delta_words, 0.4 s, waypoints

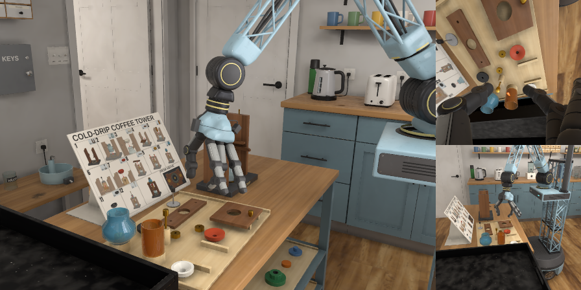R -38 365 970, -21 97 -9, 64 6 -77, 61, tips 0 -43 176, 30 125 157, 0 41 178, -30 122 159. Camera 1358, 0 28 96, 100 -1 0

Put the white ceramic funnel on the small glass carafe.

R left 30 down 60 near 138 tipnear 4 tipright 1 open 1t500500500i500500500m500500500r500504496
